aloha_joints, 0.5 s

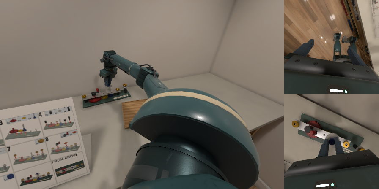R joints 74 58 -55 44 -107 81 -10, 567 -598 125, 32 -3 -95, -14 -99 -2, 20. L joints -2 124 33 118 -46 96 -138, 306 295 339, 0 0 -100, 0 -100 0, 110. Torso joints 345. Base. Head -66 34. Camera 65 -80 491, 34 -75 -56, -91 -41 0
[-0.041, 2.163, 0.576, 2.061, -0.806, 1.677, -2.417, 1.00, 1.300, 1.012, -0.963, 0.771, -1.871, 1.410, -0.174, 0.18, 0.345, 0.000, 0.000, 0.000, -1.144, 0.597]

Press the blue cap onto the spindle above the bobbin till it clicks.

[-0.047, 2.170, 0.579, 2.057, -0.804, 1.674, -2.418, 1.00, 1.290, 1.000, -0.965, 0.745, -1.868, 1.397, -0.187, 0.10, 0.345, 0.000, 0.000, 0.000, -1.144, 0.597]
